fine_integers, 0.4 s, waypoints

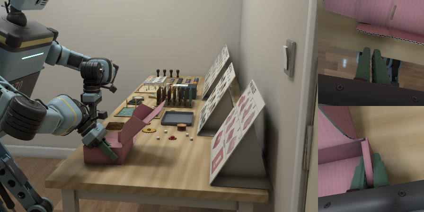R 489 -112 33, 68 2 -73, 3 -100 0, 9. L 342 124 85, 0 0 -100, 2 -100 0, 5. Base. Camera 830 -1365 533, -14 96 -24, 99 15 0
48939,-11228,3304,-29147,-424,-11472,914,34222,12358,8544,31412,238,46,526,0,0,0

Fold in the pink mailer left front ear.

48816,-11198,2777,-29167,-543,-11328,0,33943,12328,4459,31412,426,35,763,-4,-5,-1
